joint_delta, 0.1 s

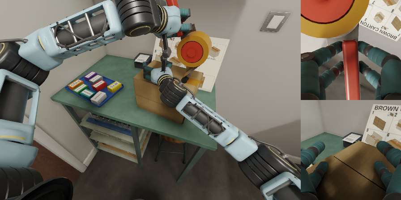R joints 59 3 -65 87 -6 -46 148, 613 163 219, 84 53 -11, 53 -85 0, 77, tips 18 -47 131, 19 47 131, -19 48 131, -19 -47 131. L joints 104 44 -76 111 51 -63 -6, 598 79 390, 90 -30 -31, 16 90 -41, 15, tips 19 14 131, 19 -17 130, -19 -15 130, -19 16 131. Torso joints 662. Base. Head 18 46. Camera 130 26 513, 66 22 -72, 31 -95 0

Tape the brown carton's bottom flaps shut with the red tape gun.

R497503501535504466494501t500500500i500500501m500500500r500500500 L501499499500500499497486t500470482i500545465m500542468r500454463 B500500500
